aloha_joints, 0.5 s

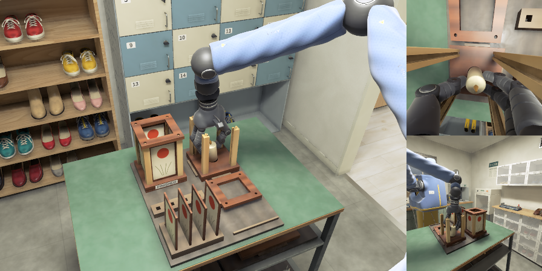R joints 119 25 -130 94 -67 22 74, 836 -210 98, -1 -10 -99, 18 98 -10, 30, tips 0 -26 176, 15 27 178, -15 26 178. Torso joints 643. Base. Camera 67 369 880, 65 -46 -61, -56 -83 2
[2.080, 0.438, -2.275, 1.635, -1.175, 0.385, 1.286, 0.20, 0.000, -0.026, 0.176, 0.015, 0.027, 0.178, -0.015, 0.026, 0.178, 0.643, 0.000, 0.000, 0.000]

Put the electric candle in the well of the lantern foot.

[2.037, 0.535, -2.202, 1.660, -1.155, 0.347, 1.260, 0.10, 0.000, -0.015, 0.172, 0.015, 0.017, 0.175, -0.015, 0.018, 0.176, 0.643, 0.000, 0.000, 0.000]
